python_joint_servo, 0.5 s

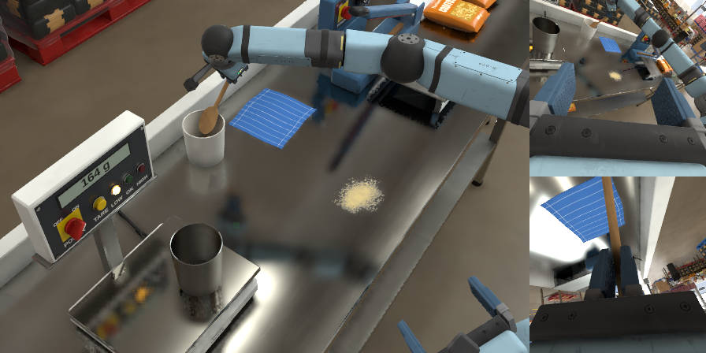R joints 85 48 -82 32 -126 92 -56, 695 -791 1136, -18 -48 -86, 67 -70 25, 11. L joints 51 22 -28 119 -97 61 15, 521 48 1375, 21 -97 -13, -89 -24 39, 94. Torso joints 403. Camera 818 390 2040, -12 -67 -73, -99 16 2
right.servo_j([1.478, 0.833, -1.439, 0.567, -2.191, 1.600, -0.970])
right.gripper.move(0.011)
left.servo_j([0.893, 0.392, -0.483, 2.084, -1.698, 1.059, 0.256])
left.gripper.move(0.094)
torso.move(0.403)

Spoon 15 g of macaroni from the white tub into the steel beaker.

right.servo_j([1.419, 0.729, -1.479, 0.450, -2.228, 1.551, -0.945])
right.gripper.move(0.000)
left.servo_j([0.893, 0.392, -0.483, 2.083, -1.697, 1.058, 0.255])
